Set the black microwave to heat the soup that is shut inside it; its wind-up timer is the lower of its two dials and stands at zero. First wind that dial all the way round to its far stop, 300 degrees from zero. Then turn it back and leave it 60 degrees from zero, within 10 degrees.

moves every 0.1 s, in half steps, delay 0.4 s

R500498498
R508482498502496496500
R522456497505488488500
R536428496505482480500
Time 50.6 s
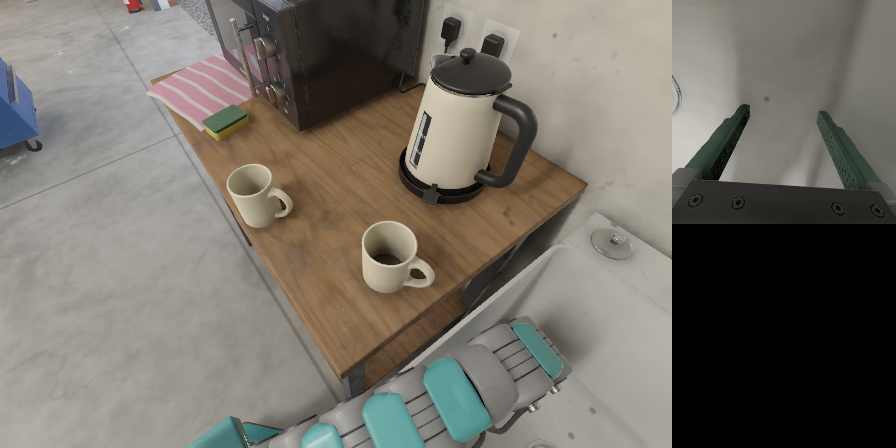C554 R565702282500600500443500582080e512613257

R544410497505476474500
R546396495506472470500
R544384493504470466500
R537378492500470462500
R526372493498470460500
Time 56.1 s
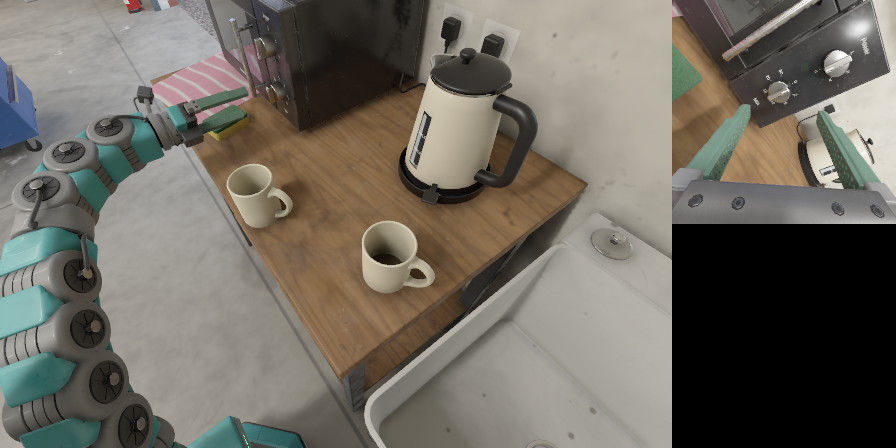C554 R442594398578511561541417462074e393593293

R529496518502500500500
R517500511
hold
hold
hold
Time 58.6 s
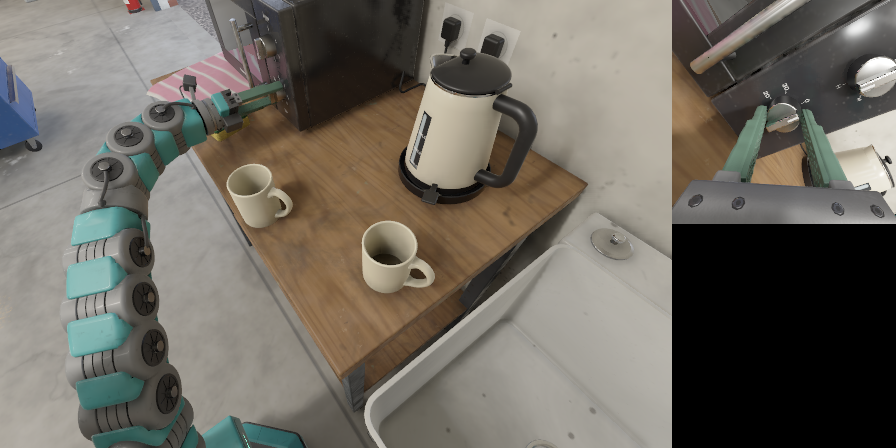C554 R457597412579510561541418460040e402601308

R502494498580508567500
R502494498582508567500
R500494496582508567500
R500494496582510565500
R502494496582514565500e495506510
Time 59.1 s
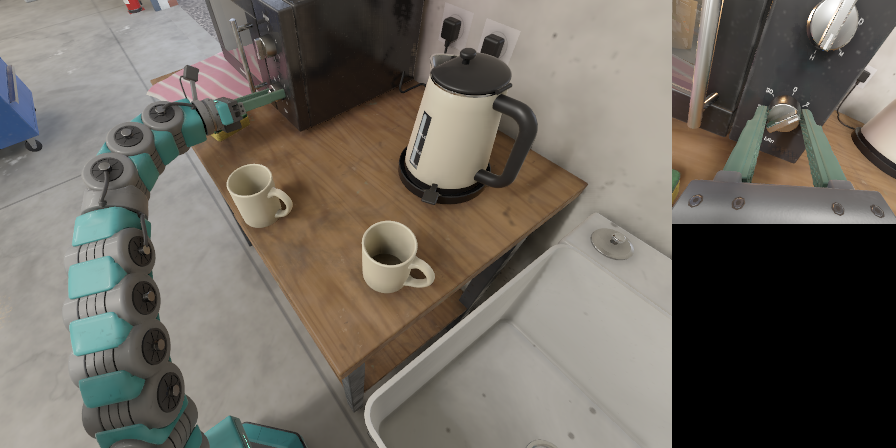C554 R457597412579510560560476424039e402601309

R502494496582514567500
R500496496580514567500
R504496496580514567500
R504496496580514567500
R504496496578516571500
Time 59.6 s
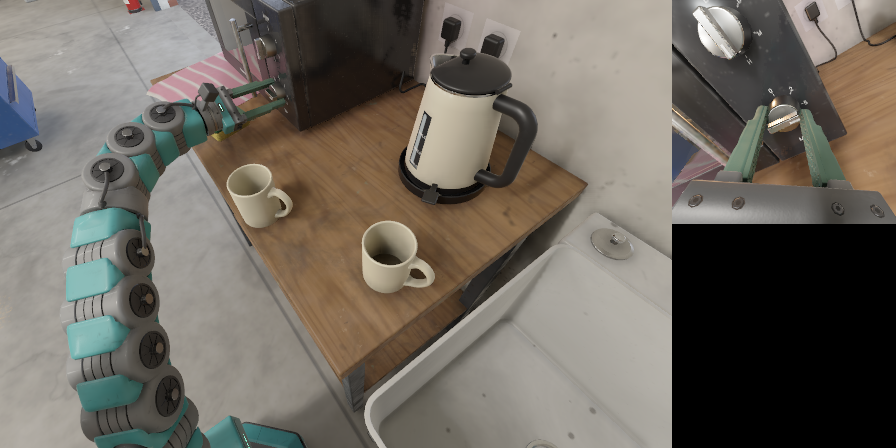C554 R457597412578510562540568438038e403600307

R502498496578514571500e495504516
R500498496580512571500
R498496498580510571500
R500496496578510571500
R502496496578508571500
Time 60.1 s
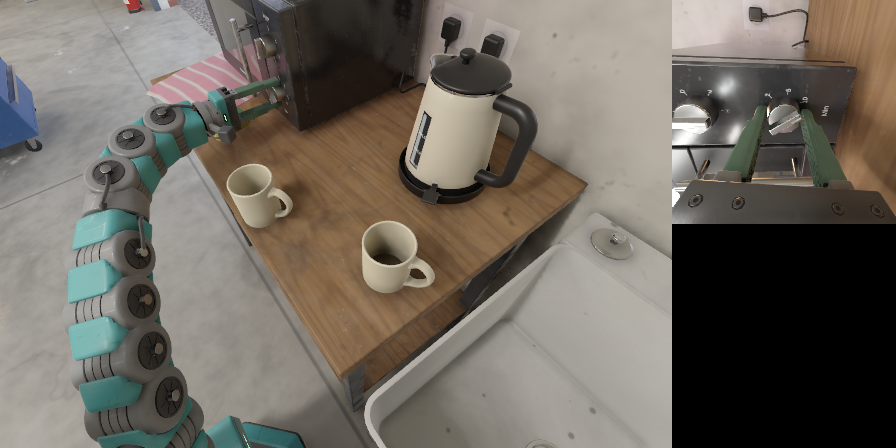C554 R457597412578508562484599507040e403601307

R500496496580508569500
R500494496582508569500
R500494498582508567500
R500492498582508567500
R500492496582510565500e498500504
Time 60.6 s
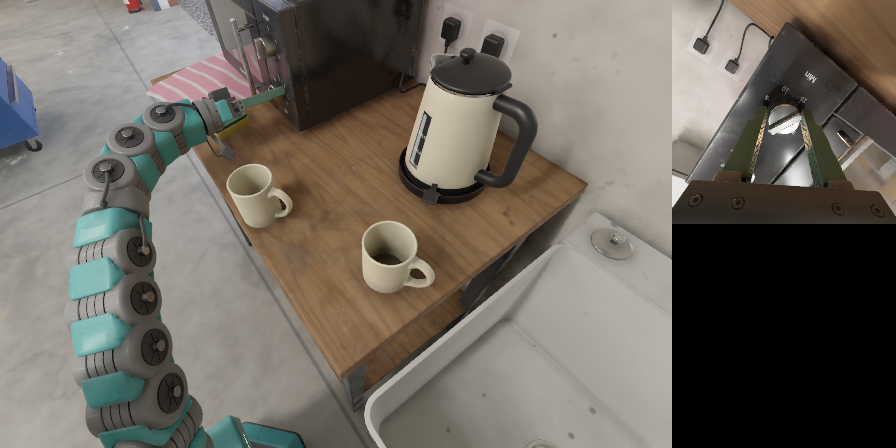C554 R457597412579509560442543569039e402601308

R502492496582514565500
R500494496577512560500
R502494494565510554500
R504494494550510543500
R504496494536510532500
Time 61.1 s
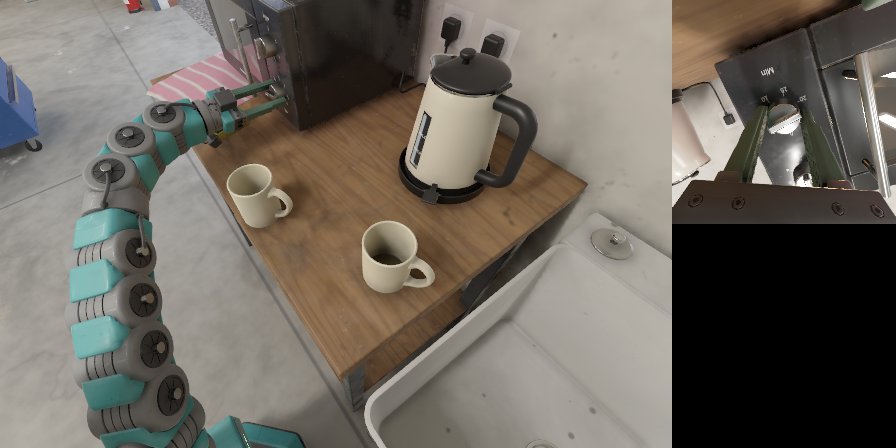C554 R457598412578510562451449571038e403601308

R504496494521508521500
R502496494509506513500
hold
R502498496
hold
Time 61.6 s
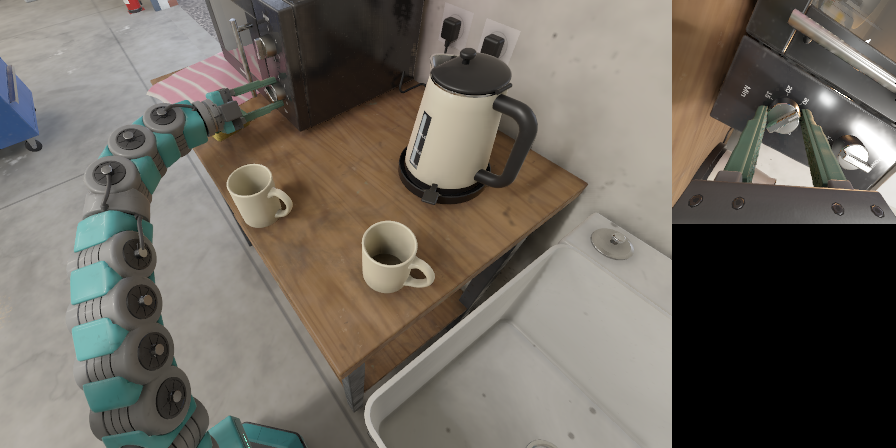C554 R457597412578509562482409536039e403602307

hold
hold
hold
hold
hold
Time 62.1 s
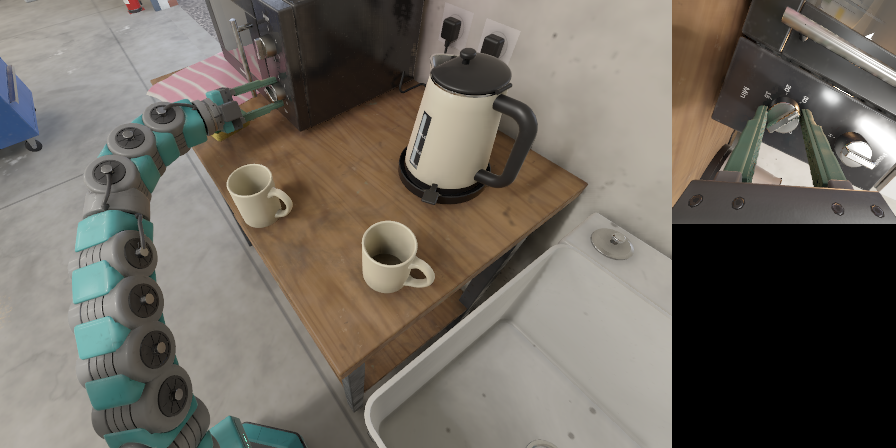C554 R457597412578509562484407534039e403602308

hold
hold
hold
hold
hold
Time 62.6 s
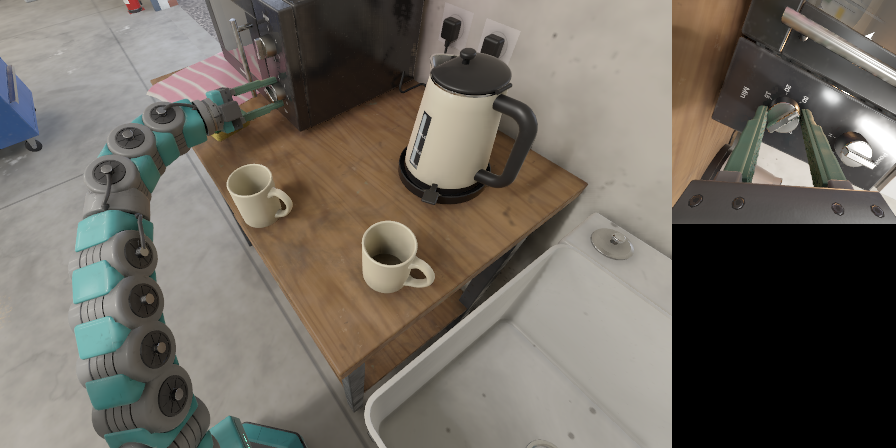C554 R457597412578510562484407534039e403602308

hold
hold
hold
hold
hold
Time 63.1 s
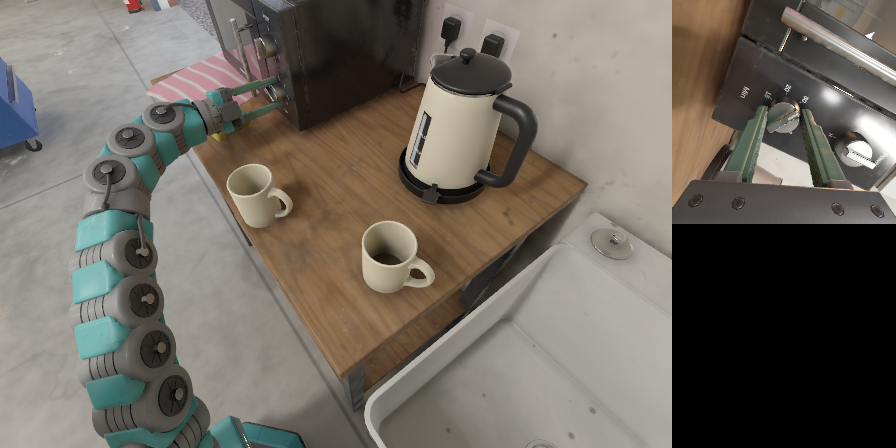C554 R457597412578510562485407534039e403602308

hold
R502498496479500485500
R502498496456496467500
R502498496439494452500
R502498496427492442500
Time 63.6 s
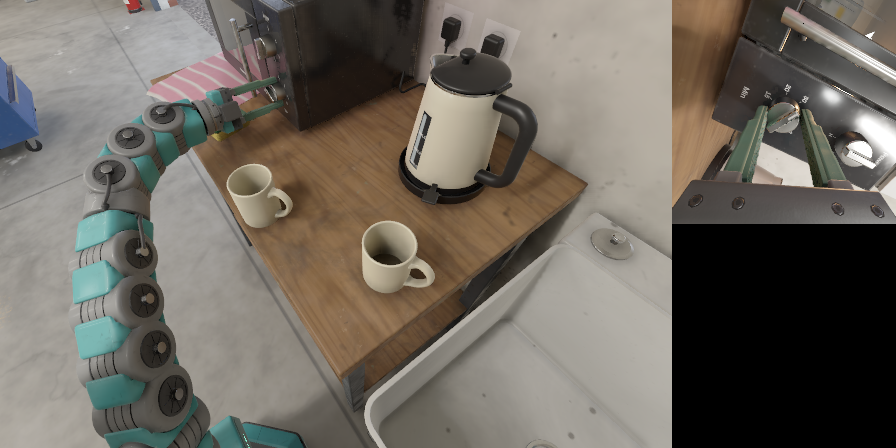C554 R457597412578510562485407534039e403602308

R500498498420490435500
R500500498418488435500
R500500498420488435500
R502500498420488435500
R502500498418488435500
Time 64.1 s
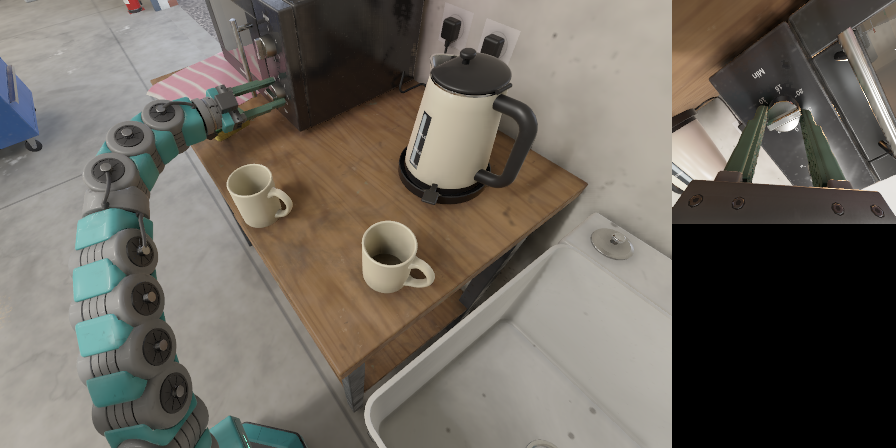C554 R457597412579511561454446570038e403602308

R502500498417488437500
R502500496417488437500
R502500496417486439500
R502500496417486439500
R502500496417486439500
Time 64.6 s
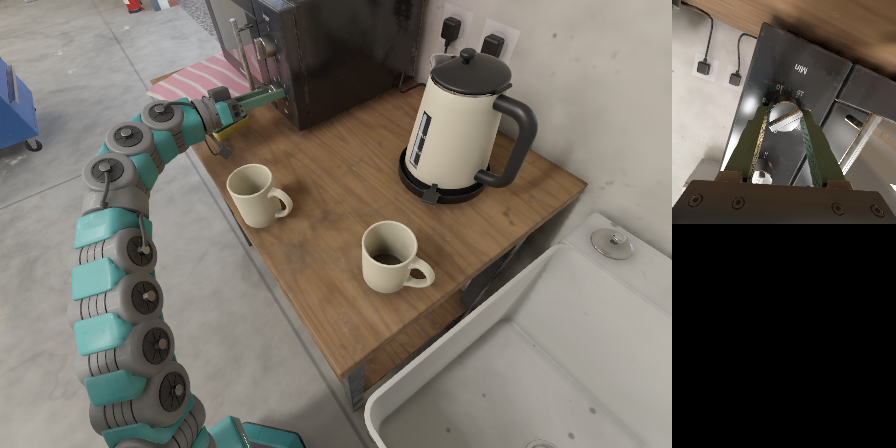C554 R457597412580509560441537572038e402602309

R504500496415486439500
R504498494415488439500
R504498494417488439500
R504498494417488437500
R504496494419490437500
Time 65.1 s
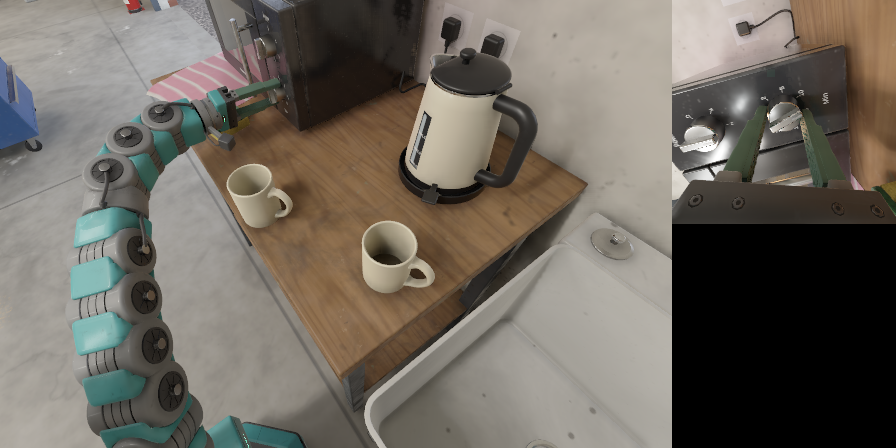C554 R456597412579509560479597514039e402602309

R506496494419490437500
R506494494420488435500
R504496496421490437500
R504496496437492448500
R502496496456492461500
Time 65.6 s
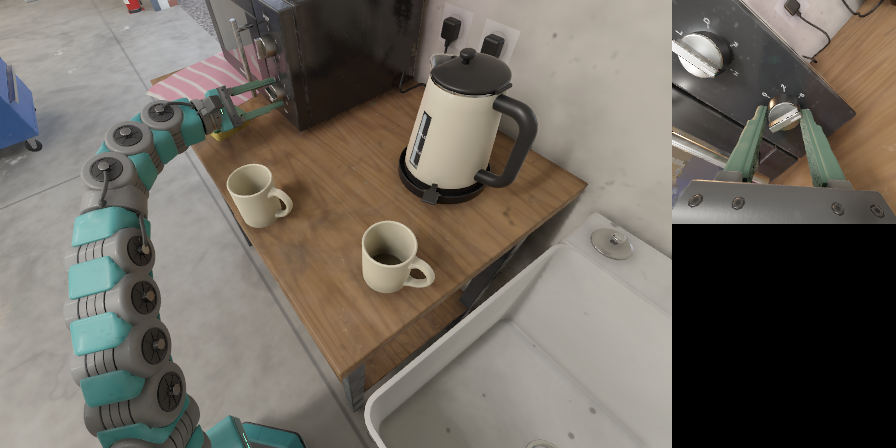C554 R456597412579511561533575444038e402601309

R502496496475494479500
hold
hold
R502496496498498498500
hold
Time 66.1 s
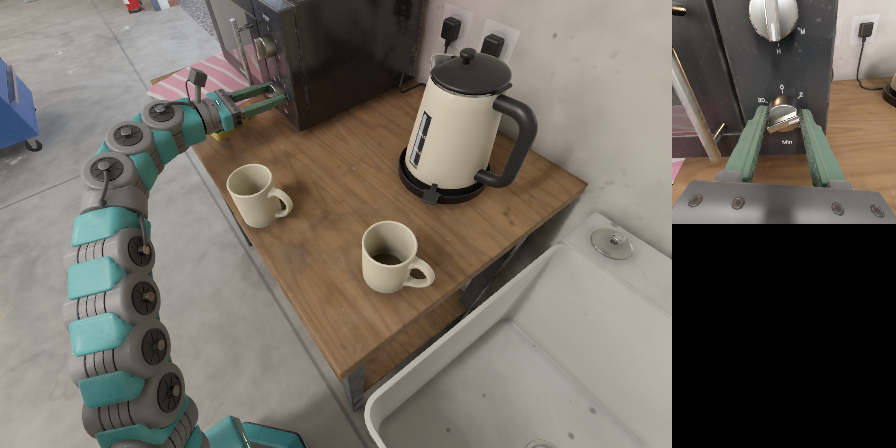C554 R457597412579510560559514420038e402601308

hold
hold
hold
hold
hold
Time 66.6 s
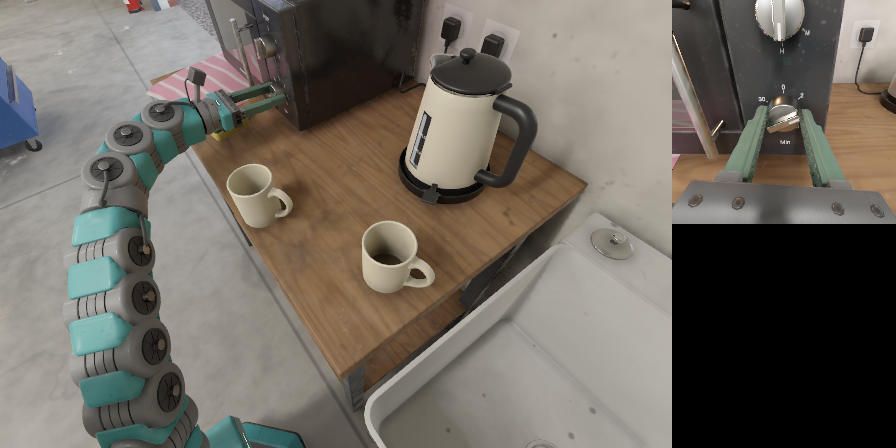C554 R457597412579511560559512420038e402601309

hold
hold
hold
hold
hold
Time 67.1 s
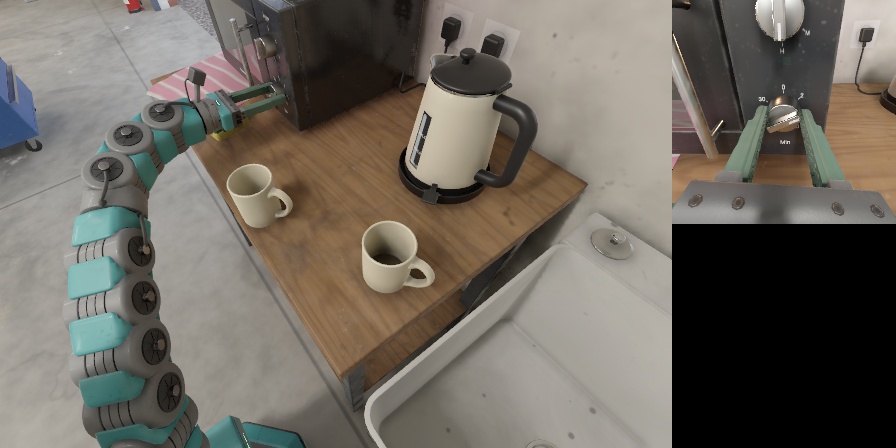C554 R457597412579511560559512420038e402601308

hold
hold
R502496498500498500540
R502496498500498500540
R502496498500498498540
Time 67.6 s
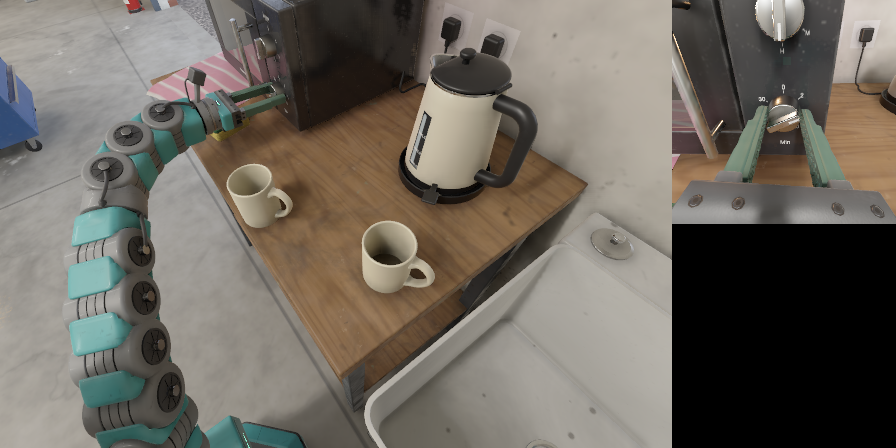C554 R457597412579511560559512420038e402601308

R500496498498498498538
hold
hold
R498498498
hold
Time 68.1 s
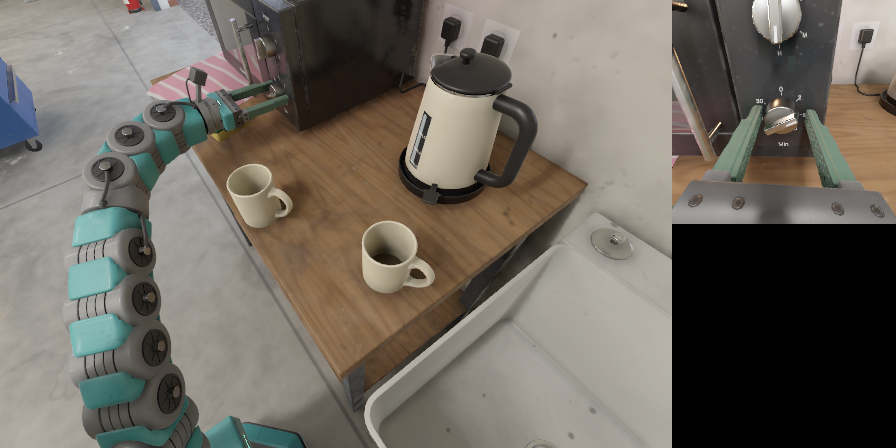C554 R458597411579510561559512420055e403601308

R492498492
R477496479
R458490464
R439484450
R429478442e455472449
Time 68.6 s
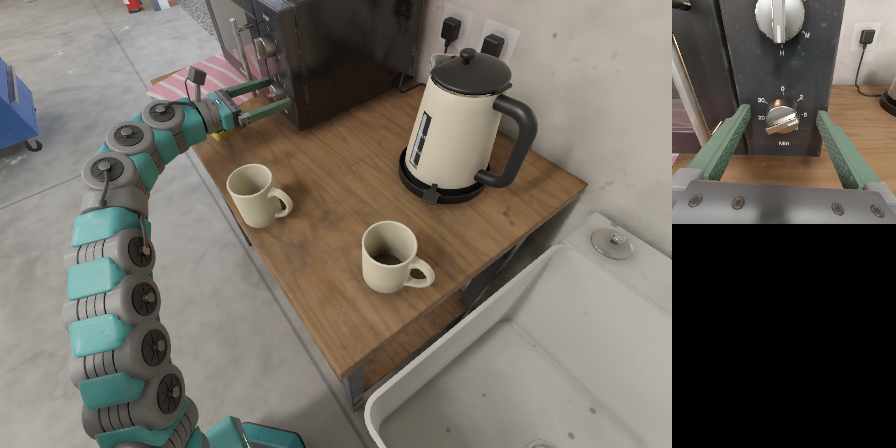C554 R457597411579510561560511421079e403601308

R423478438500500502500e453474449
R433478442e458480458
R448476455e472486470
R466484472e483492487
R485492489e494494498
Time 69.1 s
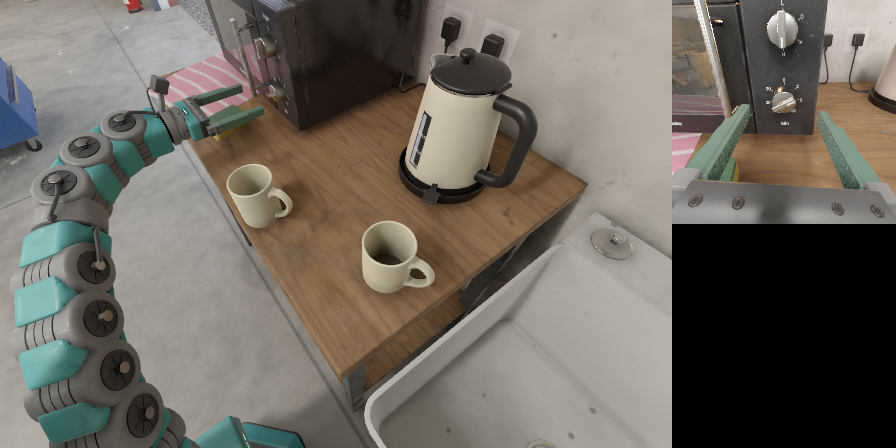C554 R442594400578510562561511421080e394595298

R496496496e502500506
Re498506508
hold
R502500498
hold
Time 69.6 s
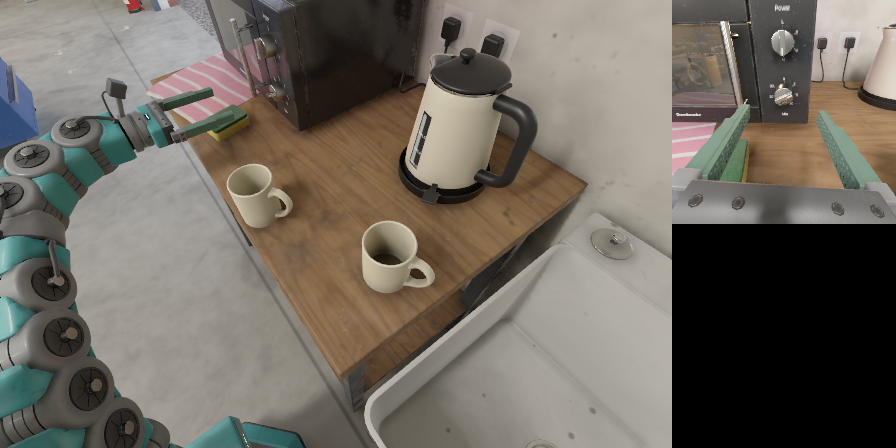C554 R431590392578511561560511421080e386591289

R500498500
hold
R500498498
hold
hold
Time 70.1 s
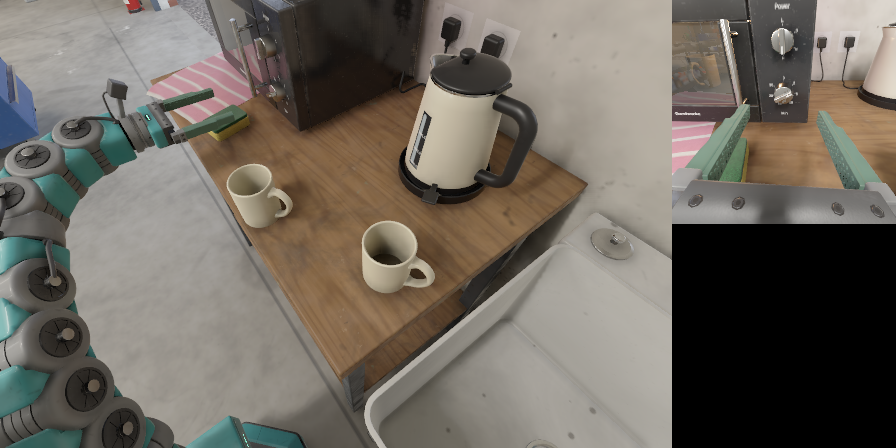C554 R432590392579511561560511421080e386592289

hold
hold
hold
hold
hold
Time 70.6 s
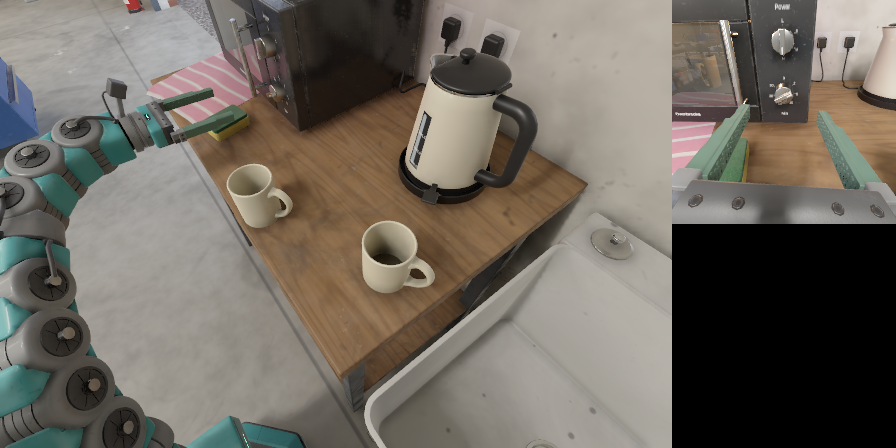C554 R432590392579511561560511421080e386592289

hold
hold
hold
hold
hold
